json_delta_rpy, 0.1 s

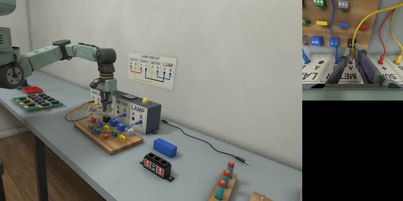R 524 -282 87, 7 -1 -100, 19 98 0, 10. Base. Camera -147 -867 392, 85 45 -27, 49 -87 9

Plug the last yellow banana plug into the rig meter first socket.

{"arm": {"position": {"x": 1.1, "y": -1.3, "z": -3.8}, "rotation": {"roll": 0.1, "pitch": 0.8, "yaw": -0.3}, "grip": 0.00}}
